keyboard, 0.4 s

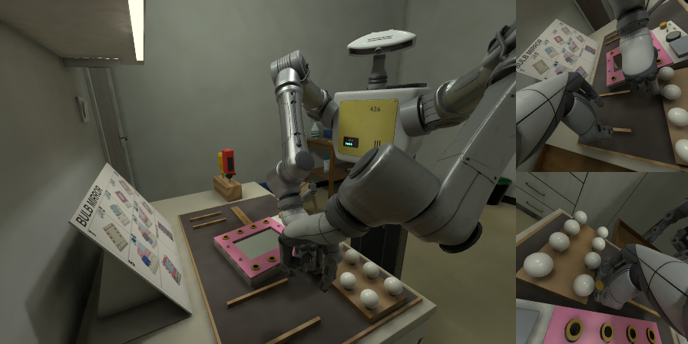R 107 400 481, 0 100 0, 31 0 -95, 4, tips 16 35 134, 26 65 135, 7 47 76, -11 44 67. L 75 307 347, 0 100 0, 82 0 -57, 27, tips 14 -20 134, 16 -81 135, 7 -47 81, -11 -43 71. Base. Camera 426, -1 29 96, 100 5 0

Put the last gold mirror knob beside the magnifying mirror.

R> a1 r46 w10 e1 x4 thumb 2 1 -1 middle 0 0 -4 ring 0 1 -4 L> x1
